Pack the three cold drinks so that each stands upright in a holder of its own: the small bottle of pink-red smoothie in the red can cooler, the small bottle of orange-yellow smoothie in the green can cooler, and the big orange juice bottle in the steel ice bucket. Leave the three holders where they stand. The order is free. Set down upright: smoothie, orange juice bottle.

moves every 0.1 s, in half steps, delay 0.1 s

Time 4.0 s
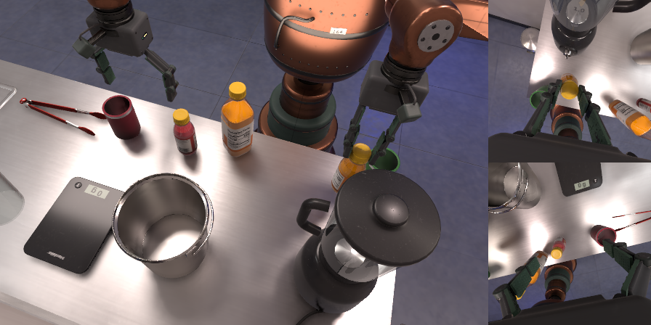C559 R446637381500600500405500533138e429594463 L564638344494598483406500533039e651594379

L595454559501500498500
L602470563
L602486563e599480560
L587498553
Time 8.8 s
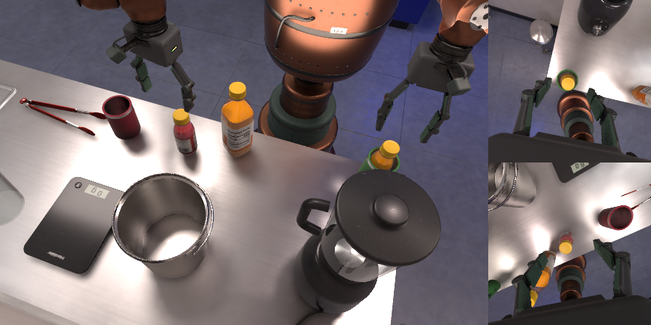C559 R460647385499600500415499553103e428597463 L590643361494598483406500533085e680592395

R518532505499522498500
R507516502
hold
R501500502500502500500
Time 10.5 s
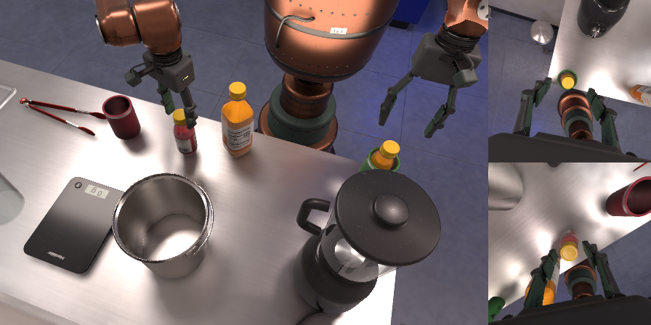C559 R464664385501600500423500563062e427605464 L590640361494598483406500533085e680590395

hold
hold
hold
hold
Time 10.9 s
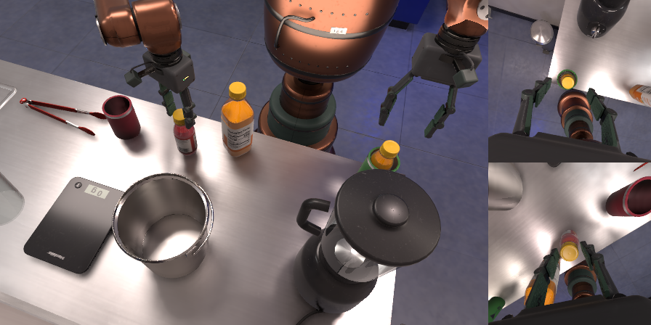C559 R464664385501600501423500563049e427605464 L590640361494598483406500533085e680590395

hold
hold
hold
hold
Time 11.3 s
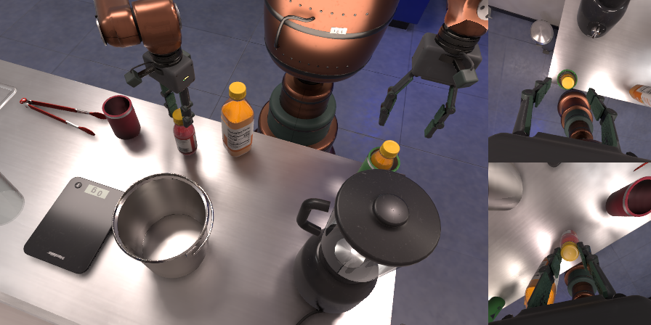C559 R464664385501600501423500563039e427605464 L590640361494598483406500533085e680590395

hold
R499482502
R497464503
R493434504
R487412506499500502500
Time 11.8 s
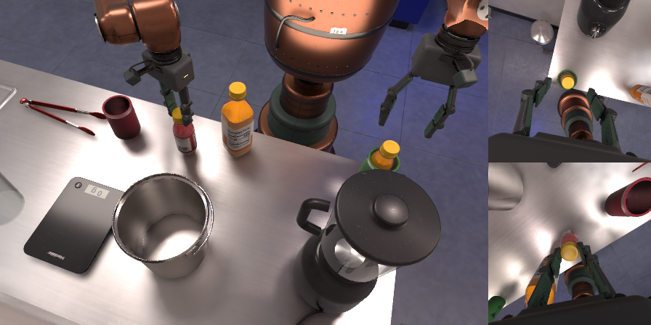C559 R463660386501600501423500563039e427603464 L590640361494598483406500533085e680590395

R476400509
R460400514
R444410521
R428420526
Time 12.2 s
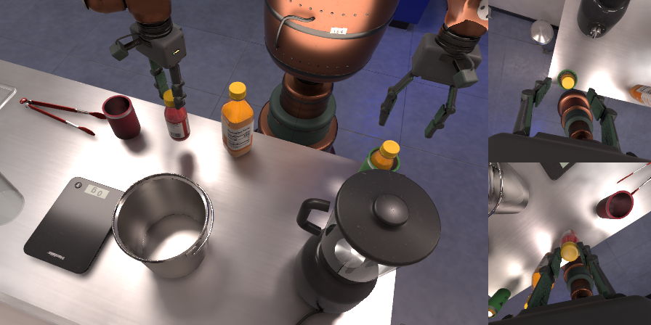C559 R458644387500600500423500563039e426595467 L590640361494598483406500533085e680590395

R416434532
R404448535
R394462538
R389474540
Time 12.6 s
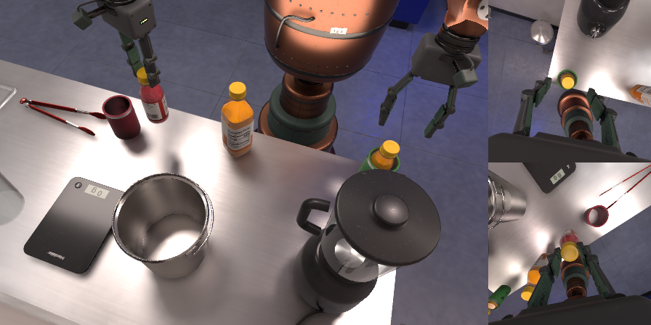C559 R446634392500600500422500563039e424592472 L590640361494598483406500533085e680590395

R385484541
R389494540
R410500533
R438504523
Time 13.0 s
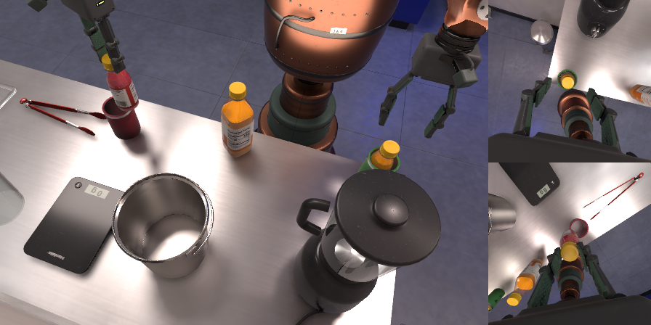C559 R426631399500600500422500563039e422591481 L590640361494598483406500533085e680590395

R466504512
R487504506
hold
hold
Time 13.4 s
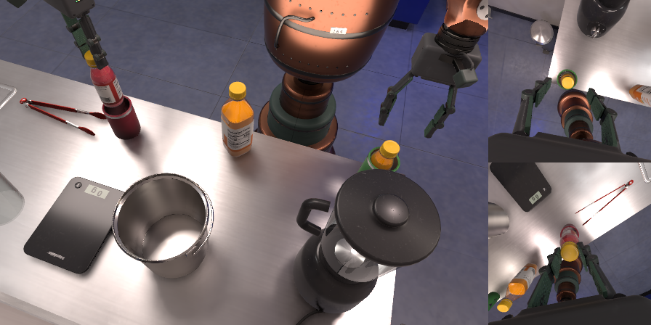C559 R417632402500600500423500563039e421591485 L590640361494598483406500533085e680590395

hold
R500498500
hold
R502502501
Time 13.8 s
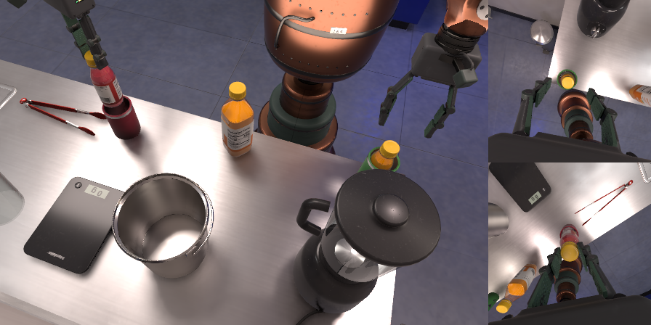C559 R417632402500600500423500563039e421591485 L590640361494598483406500533085e680590395

R503510503
R506526505
R506546505
R504566505e493516519
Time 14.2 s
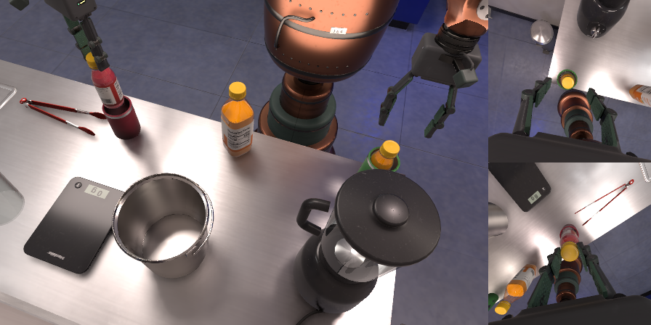C559 R418634402500600500422500563039e420592485 L590640361494598483406500533085e680590395

R501580504499498498500
R501584502
R502584499
R500574500
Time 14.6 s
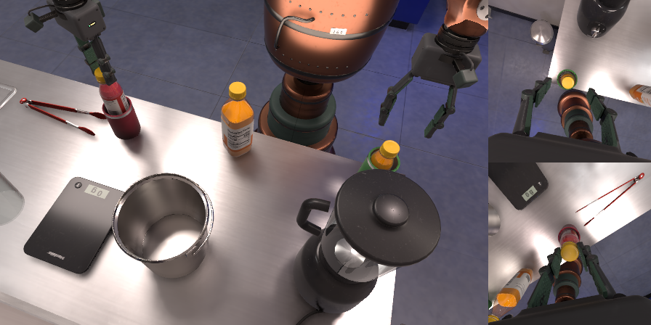C559 R418647402500600500422500563039e419596488 L590640361494598483406500533085e680590395

R501564502
R501548502
R501532502
R502520499
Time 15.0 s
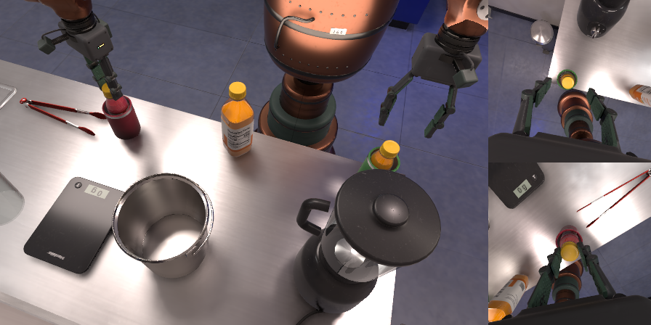C559 R418659402500600500422500563039e418600489 L590640361494598483406500533085e680590395

R502512499
R502508499500500500515
hold
hold
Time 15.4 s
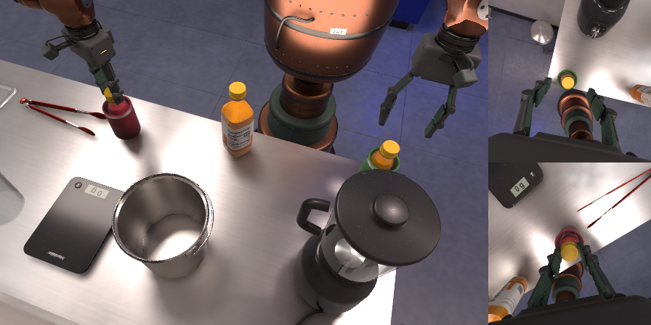C559 R418662402500600500422500563040e418601489 L590640361494598483406500533085e680590395

hold
hold
hold
hold
